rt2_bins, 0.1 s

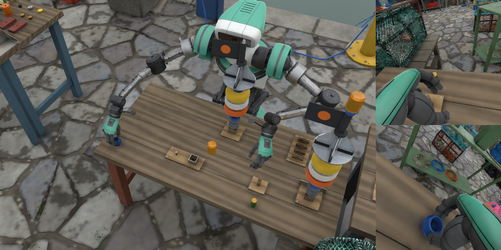R 714 -465 38, 0 0 -100, 100 1 0, 29, tips 15 23 124, 24 68 125, 6 68 125, -10 40 61, -21 40 55. L 609 257 146, 22 -36 -91, -86 -51 -1, 44, tips 15 -18 125, 24 -76 126, 6 -77 126, -10 -40 66, -21 -39 59. Base. Camera 1598 433 1523, -58 -30 -76, -44 90 -2

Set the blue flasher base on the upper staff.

0 128 128 128 128 128 128 217 128 128 128 128 128 128 128 130 129 128 128 128 128 128 127 128 128 128 128 128 128 139 128 128 128 128 128 128 128 128 128 128 128 128 128 128 128 128 128 128
